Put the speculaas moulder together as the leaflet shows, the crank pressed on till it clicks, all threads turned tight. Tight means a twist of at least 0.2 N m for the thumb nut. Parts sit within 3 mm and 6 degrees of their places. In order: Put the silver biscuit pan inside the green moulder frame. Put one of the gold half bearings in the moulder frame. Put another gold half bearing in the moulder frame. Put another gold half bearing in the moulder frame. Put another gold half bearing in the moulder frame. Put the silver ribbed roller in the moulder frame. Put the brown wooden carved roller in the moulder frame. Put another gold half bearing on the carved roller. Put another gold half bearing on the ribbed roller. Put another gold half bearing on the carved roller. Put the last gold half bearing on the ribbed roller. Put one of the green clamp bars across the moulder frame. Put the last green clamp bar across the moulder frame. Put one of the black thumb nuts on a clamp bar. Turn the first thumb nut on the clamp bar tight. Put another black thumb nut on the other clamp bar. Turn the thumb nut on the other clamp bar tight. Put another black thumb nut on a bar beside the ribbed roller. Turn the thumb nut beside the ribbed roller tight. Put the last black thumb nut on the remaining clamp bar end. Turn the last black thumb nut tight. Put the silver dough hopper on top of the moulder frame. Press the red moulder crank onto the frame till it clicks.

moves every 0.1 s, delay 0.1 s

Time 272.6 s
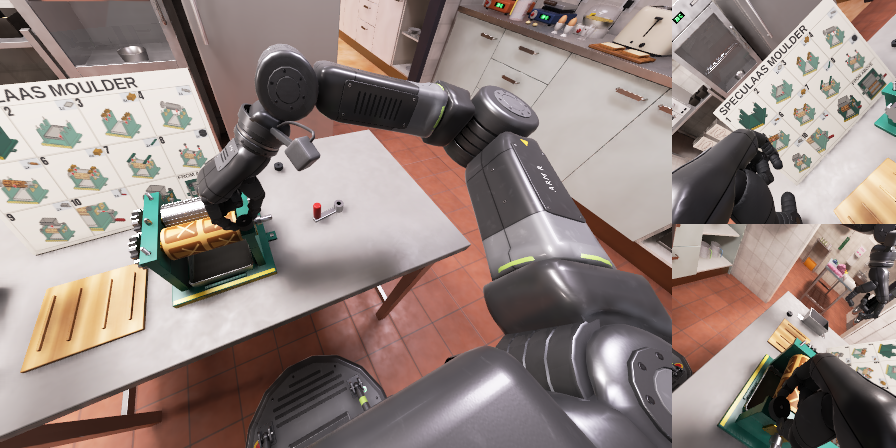C554 R464577307501600500408501461007t505532623i517563624m507545563r490543556l478542551e560542331 L367563292500600500523500403018t517476606i517431607m506456574r490460566l479460559e371533192

R501498500501514500500
R501498500501512500500t521545473
R501498499500512500500
R501499499500498500500
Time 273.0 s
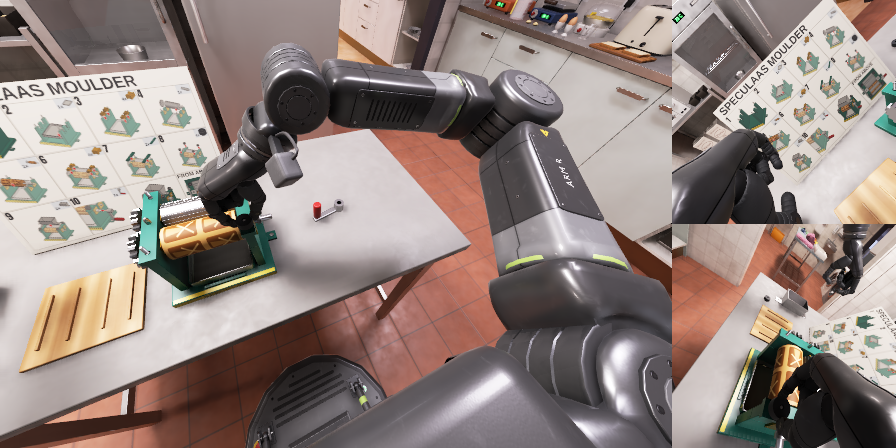C554 R464576307501600500401501483008t506531623i517563624m507545563r490543556l478542551e563537330 L368562292500600500523500403018t517476606i517431607m506456574r490460566l479460559e371532192

Rt521546472i508459475
hold
hold
Rt521546472
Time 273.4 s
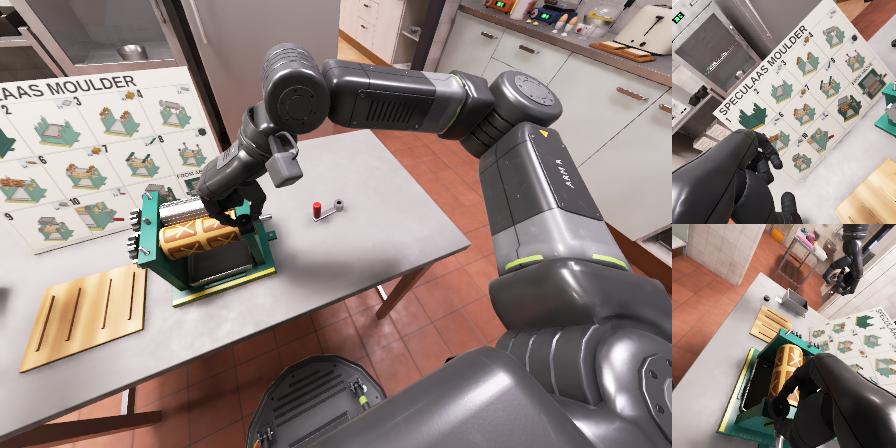C554 R464576307501600500402501481008t508531623i516563624m507545563r490543556l478542551e563538329 L368562292500600500523500403018t517476606i517431607m506456574r490460566l479460559e371532192

R501499498500501500500
R501499498500507500500
R501499497500513500500
R501499497500516500500
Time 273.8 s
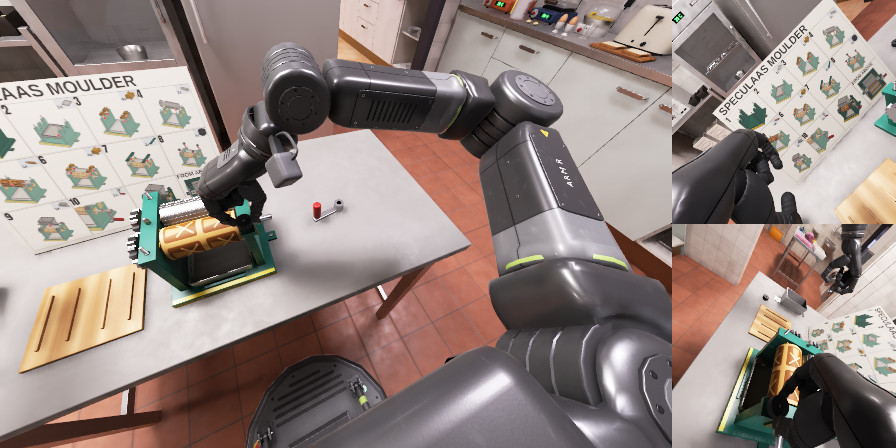C554 R464576307501600500401501484009t511531624i516564624m507545563r490543556l478542551e563538329 L368562292500600500523500403018t517476606i517431607m506456574r490460566l479460559e371533191

R501499497500515500500
R501499497500512500500t519547471i510459476
R501499497500508500500
R500499497500506500500
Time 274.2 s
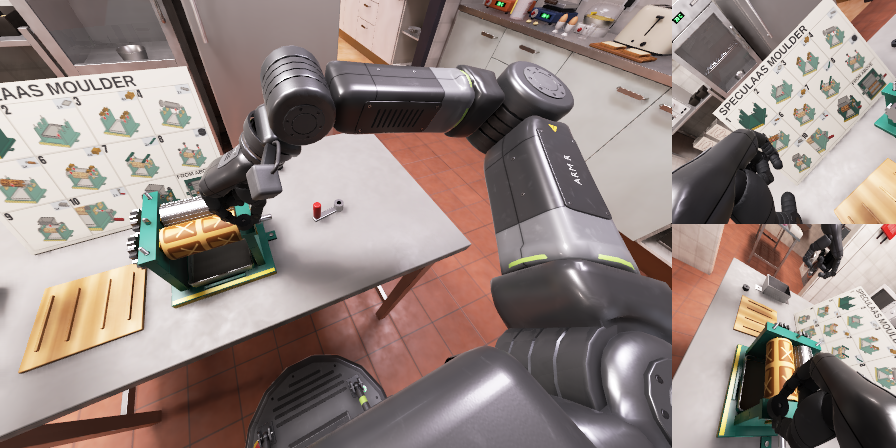C554 R464576308501600500400501503009t512531624i516564624m507545563r490543556l478542551e564535329 L368562292500600500523500403018t517476606i517431607m506456574r490460566l479460559e371533191

R500499496500506500500
R500499496500506500500
R500499496500506500500e497494499
R500499496500506500500e498493499
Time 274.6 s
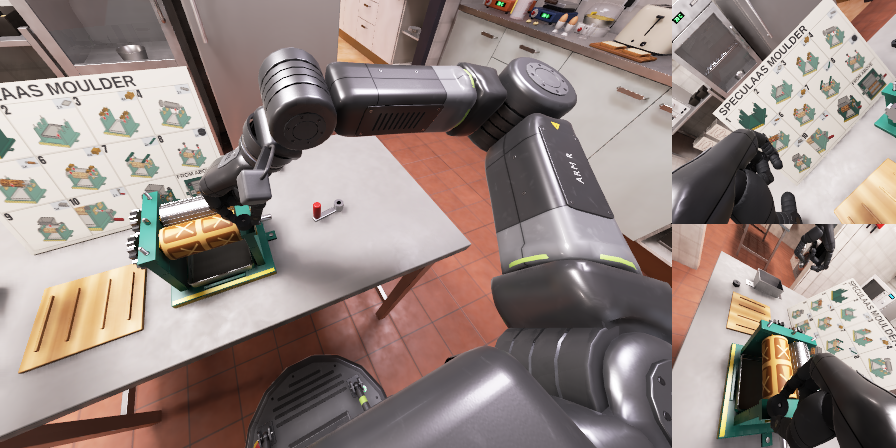C554 R464576308501600500401501510009t513531624i515564624m507545563r490543556l478542551e563534329 L368562292500600500523500403018t517476606i517431607m506456574r490460566l479460559e370533191

R500499496499506500500i510459477
R501499499500498500500
Rt507545474i509458475
hold
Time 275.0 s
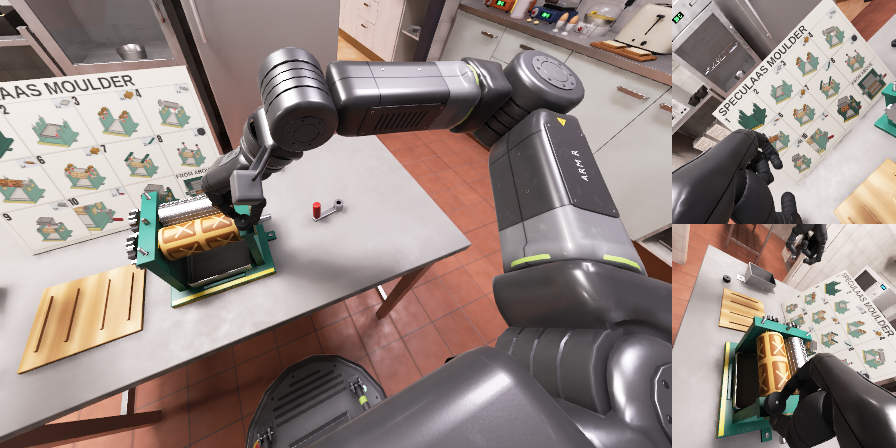C554 R465576309501600501401501515006t518533623i515563624m507545563r490543556l478542551e564532328 L368562291500600500523500403018t517476606i517431607m506456574r490460566l479460559e370532191

Rt504541476i510458474
Rt511534479i509458474
R504497492t509518488i508464478l500500501
R506493492t507500500i503482491m500498503r500499504
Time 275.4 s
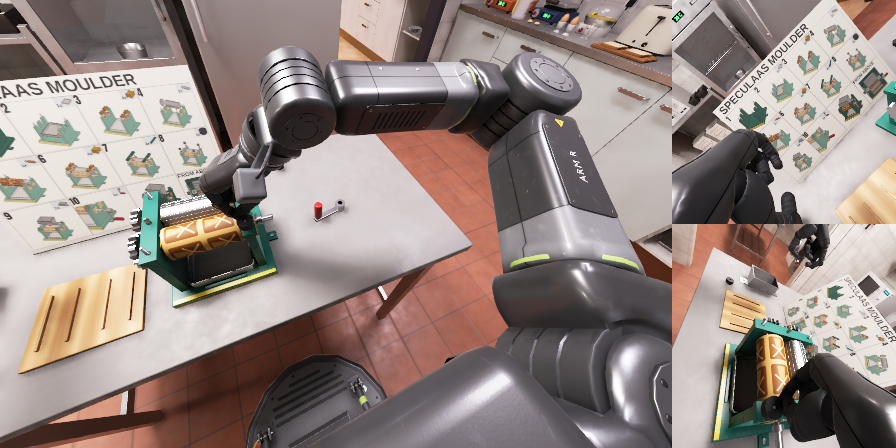C554 R464576309501600501401500513000t510556614i517555622m507545563r490543556l478542551e565533328 L368562291500600500523500403018t517476606i517431607m506456574r490460566l479460559e372533191

R506489492t504476509i499506501m499498508r501496505l501498504
R505487492t503465510i498516502m499499507r500498508l501498507
R505487494t503466509i495515501m500500505r500499506
R502489500i497512501m500500505r500500504
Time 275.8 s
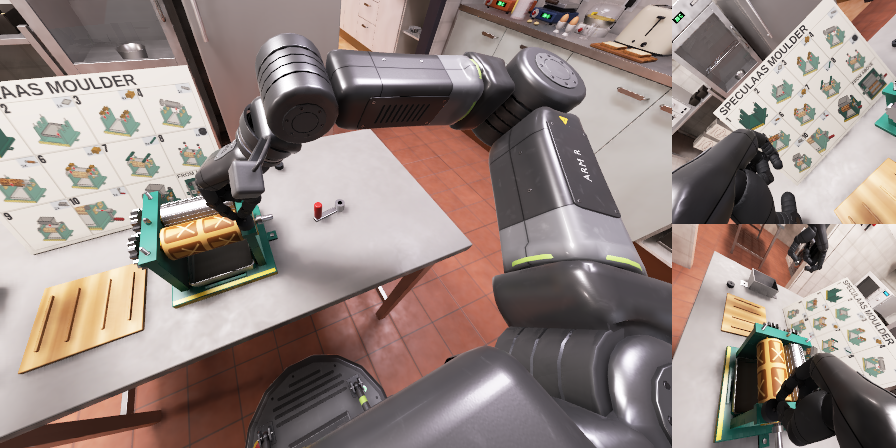C554 R465573307501600501401501513000t514538621i517563624m506544569r490540561l479540555e564531328 L368562291500600500523500403018t517476606i517431607m506456574r490460566l479460559e371533191

R500491500499500500500t501494500i499503500r500500502l500500502
R499495494t500499500
R500498490499500500500
R501499492499500500500i500499500
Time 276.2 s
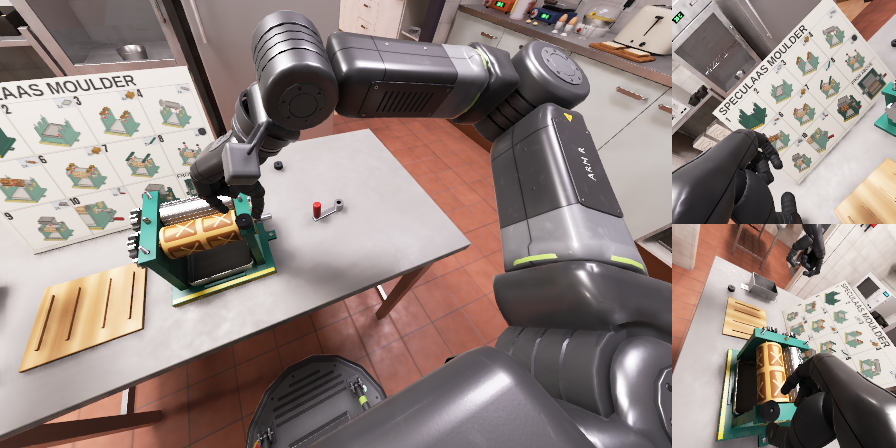C554 R464569307501600500401501512023t515521624i515574625m506543574r490540566l478539559e563530328 L368562292500600500523500403018t517476606i517431607m506456574r490460566l479460559e371532192

hold
hold
hold
R501500500
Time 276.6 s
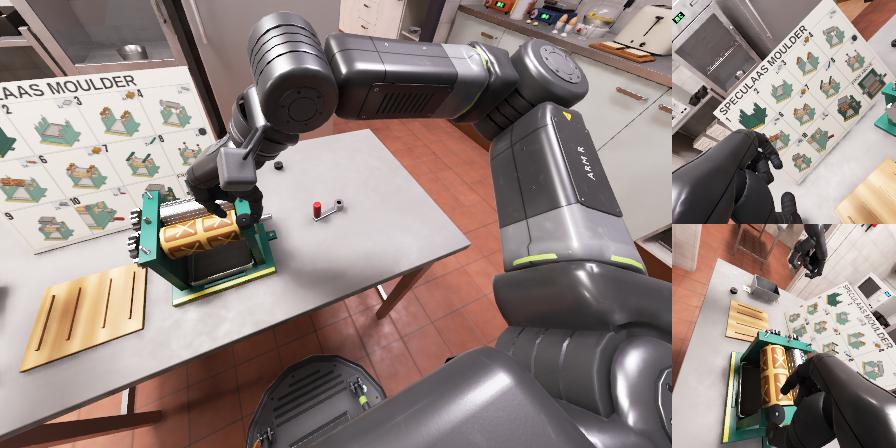C554 R464569305501600499401501512023t515521624i515573625m506543574r490540566l478539559e563530328 L368562292500600500523500403018t517476606i517431607m506456574r490460566l479460559e371532192

R501503500
R501506499
R501509499
R501510499
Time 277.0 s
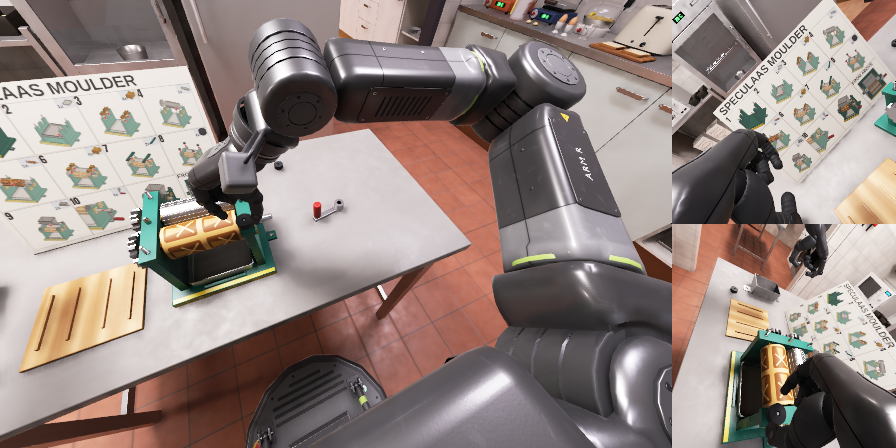C554 R464571305501600499401501512023t515521624i515573625m506543574r490540566l478539559e562530328 L368562292500600500523500403018t517476606i517431607m506456574r490460566l479460559e371532192

R502510500
R502508500
R502505500
R501502499
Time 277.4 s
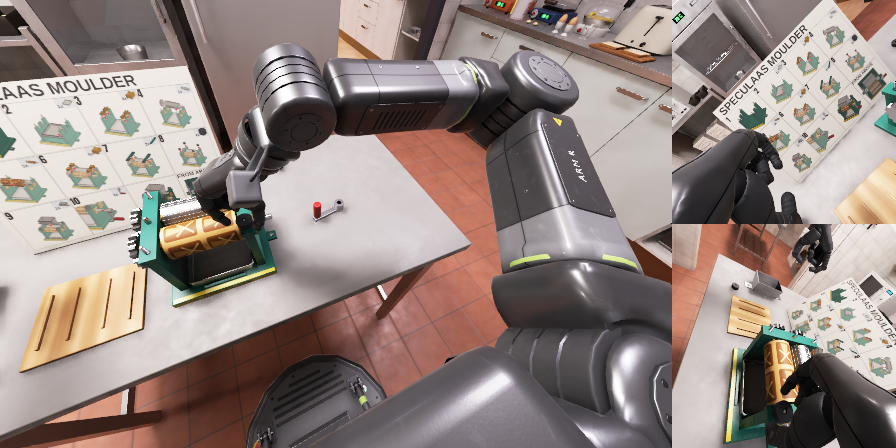C554 R464575305501600499401501512023t515521624i515573625m506543574r490540566l478539559e563533329 L368562292500600500523500403018t517476606i517431607m506456574r490460566l479460559e371532192

hold
hold
hold
R502499503t500505500i500496500
R502500506501501501500
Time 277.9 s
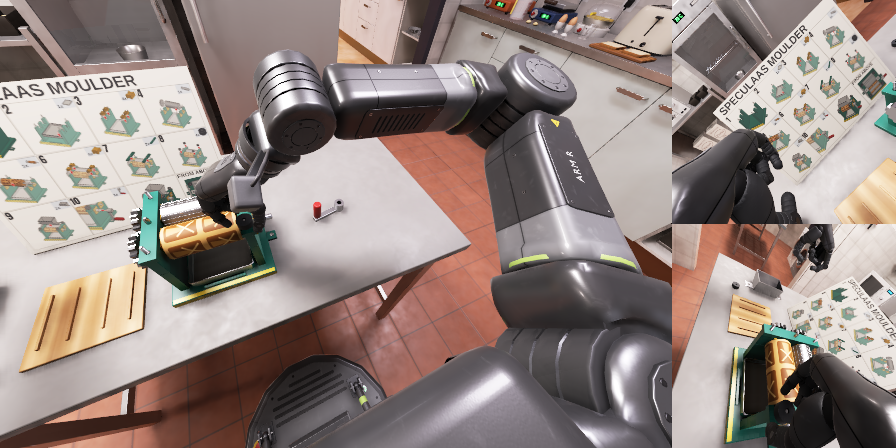C554 R464576305501600499401501512023t515521624i515573625m506543574r490540566l478539559e562533329 L368562292500600500523500403018t517476606i517431607m506456574r490460566l479460559e371532192

Ri500496500
Rt500504500i500496500
Ri500496500
Rt500504500i500496500
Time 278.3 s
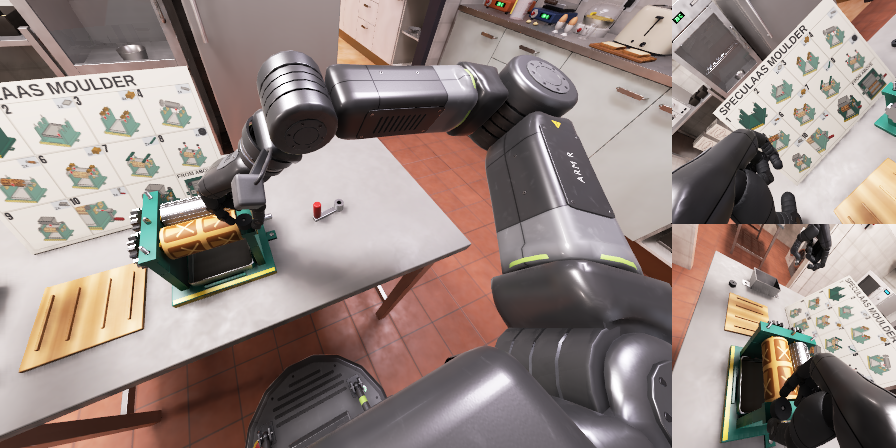C554 R464576307500600500401500513015t516526624i515569625m506543574r490540566l478539559e563534329 L368562292500600500523500403018t517476606i517431607m506456574r490460566l479460559e371532192

Rt500499500i500496500
R501499500i500496500
Rt501510498i501492498
Rt502529490i504474489m500500498r500500498l501500498
Rt505544478i508460477m500500497r500500497
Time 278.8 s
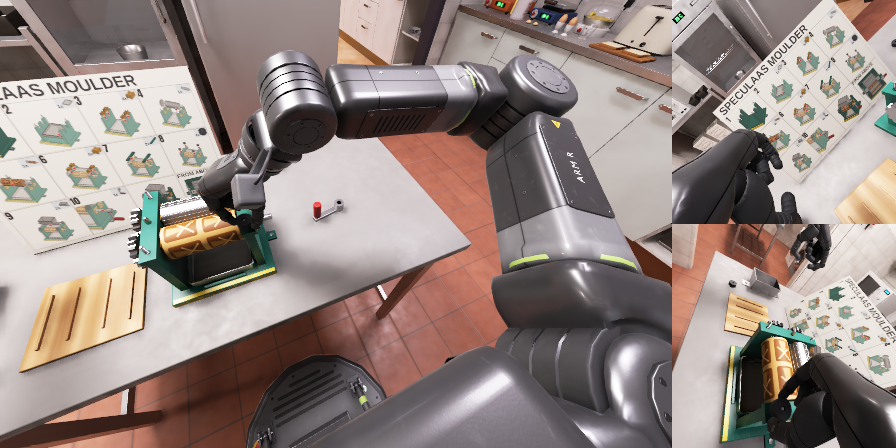C554 R464576307500600500401500513012t515527624i516564625m506543574r490540566l478539559e563534329 L368562292500600500523500403018t517476606i517431607m506456574r490460566l479460559e371532192

Rt506548474i509457473m500500497l501500497
Rt507547474i510457473m500500497r500500497
Rm500500497r500500497l501500498
Ri509456472m500500497l500500498
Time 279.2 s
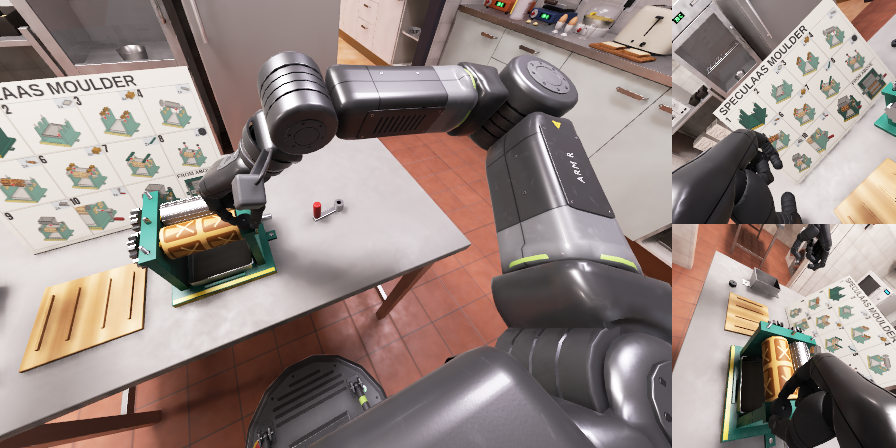C554 R464576307500600500401500513009t515530624i515564625m506544570r490540562l479539556e563534329 L368562292500600500523500403018t517476606i517431607m506456574r490460566l479460559e371532192

R501498500500503500500m500500497r500500497l500500498
R500498500500509500500
R500498500500514500500m500500497r500501497l500501498
R500498500501516500500
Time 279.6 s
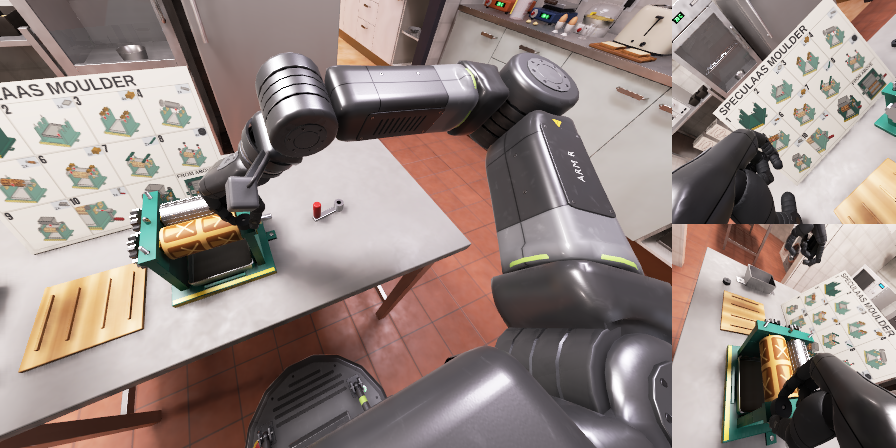C554 R464576306500600499402500521009t514530624i516564625m506544567r490540559l479540554e563533329 L367562292500600500523500403018t517476606i517431607m506456574r490460566l479460559e371532192

R500498500501516500500m500500497r500501498l500501498
R501498501500516500500e492489498
R501498501500516500500
R501498502501516500500m500501499r500501499l500501499
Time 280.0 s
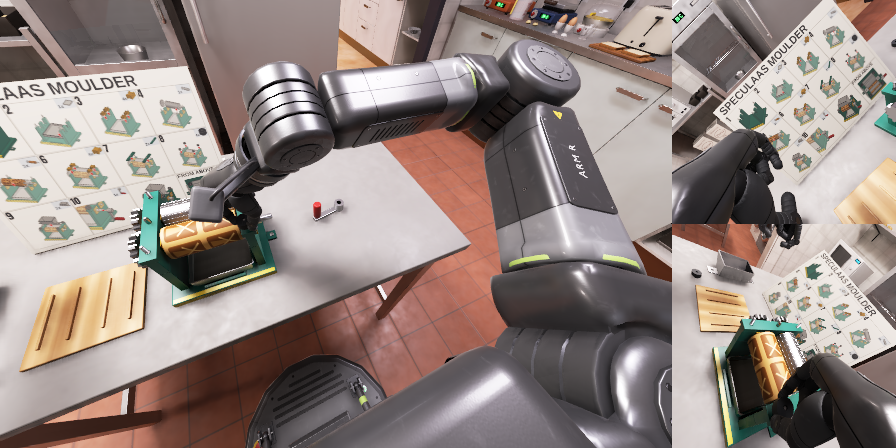C554 R464576306500600499409501541008t513531624i517563624m506544563r490541557l478541552e560530329 L367562292500600500523500403018t517476606i517431607m506456574r490460566l479460559e371533192

R501498502501517500500
R502498503501517500500
R502498503501517500500t513545474i508457473r499502499
R502498503500517500500
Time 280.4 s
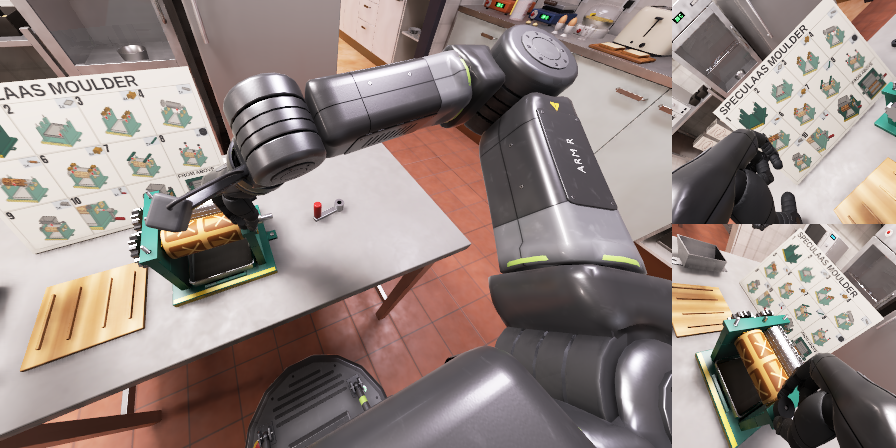C554 R464576306500600500420500559008t509531623i517563624m506545563r490542556l478542551e556527328 L368562292500600500523500403018t517476606i517431607m506456574r490460566l479460559e371532193

R502499500500496500500
Rt518545474
hold
hold
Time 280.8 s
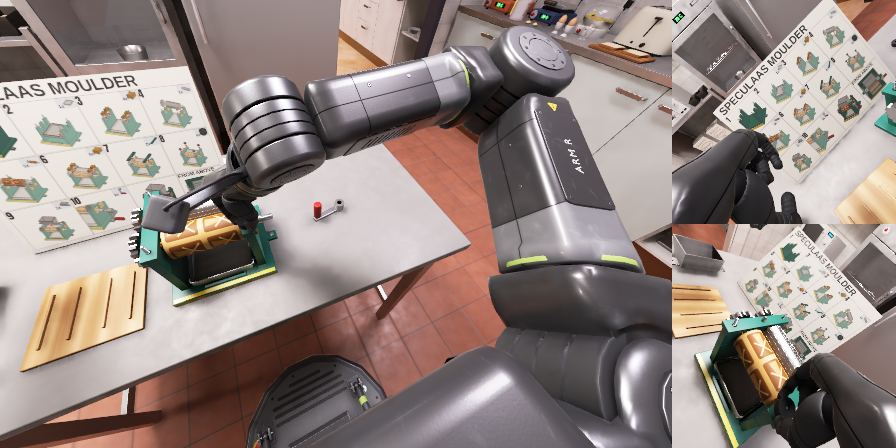C554 R464576306500600499419500558007t511532623i517563624m506545563r490543556l478542551e556527328 L368562292500600500523500403018t517476606i517431607m506456574r490460566l479460559e371532192

hold
hold
R502499501500503500500
R502499501500508500500
